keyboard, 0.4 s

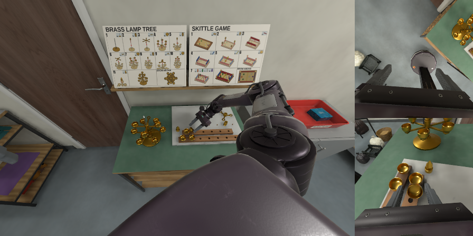R 110 683 482, -69 65 -32, -38 5 92, 52. L -407 250 59, 0 100 0, 78 0 62, 110. Base. Head -39 50. Camera 753, 0 77 64, 100 0 0

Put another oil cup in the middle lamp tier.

R> f17
